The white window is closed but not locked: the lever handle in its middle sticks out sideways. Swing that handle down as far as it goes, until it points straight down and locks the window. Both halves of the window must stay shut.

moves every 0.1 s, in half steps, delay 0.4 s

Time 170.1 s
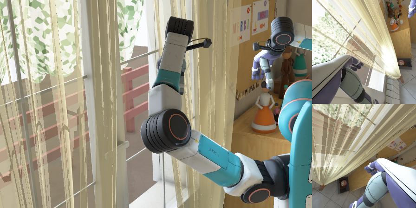C518 R596616635500600500479500598093t515490622i521603619m504605623r487605619l472601598e679595610 L518605594500600500521500402093t515510622i521397619m504395623r487394619l472399598e507609509

hold
Lt507496501i500497499m500499500
Lt534477501i501491496m500490498r500496499
Lt556447489i503477487m500481494r498486493l497496497
Lt553421469i505470479m500465482r497476485l494491493
Lt518412454i505473478m500469481r496470477l491485487
Lt487431459r497478480l491485485
Lt481463477i501497497m501490491r498492493l495494493
Lt488487493i498505505m501495495r499498498l498498498
Lt495507506i493526521m501514510r500509508l500502502
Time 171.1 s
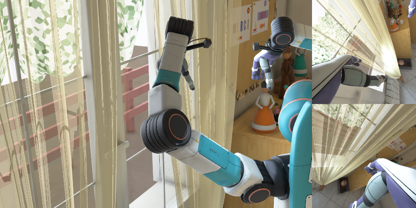C518 R596616635500600500479500598093t515490622i521603619m504605623r487605619l472601598e679595610 L518605594500600500521500402075t570465614i524376608m504376617r486382613l469395596e507609509

L503498501t491522513i491556527m500563519r502545522l501515511
Lt480536511i493575519m502595500r506588507l509556516
Lt468544500i497561507m503589474r508594476l516577496
L499500498t471536493i500533498m499552466l516566479
R501498497 Lt481524494i499507498m498519479
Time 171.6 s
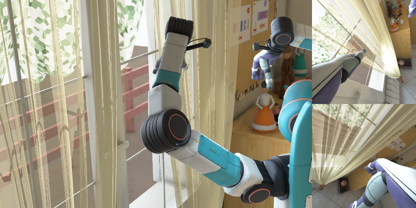C518 R595615635500600500479500598093t515490622i521603619m504605623r487605619l472601598e679595610 L518605594500600500522500402022t560400577i524369602m503357604r483363598l461383585e507609509

Lt491510496m501505490r501505490l508509486
Li500502499m501502496r500503493l502503493
L501508502498502505500t498502498i500503499r500502495l502502494
L502520506491506512500i500504499r500501497l501501496
L502532512485510518500i500501500r500500499
